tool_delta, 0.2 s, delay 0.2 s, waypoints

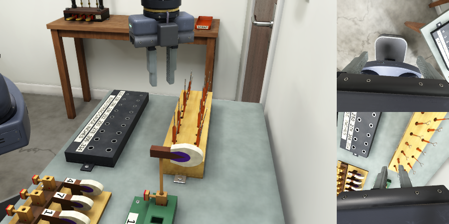R -13 231 538, 0 100 0, 95 0 33, 24. L -317 132 962, 0 100 0, 63 0 -78, 110. Camera 417, 0 50 87, 100 0 0

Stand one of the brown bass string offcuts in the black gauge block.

R493506508500500518500 L500501500500500499500
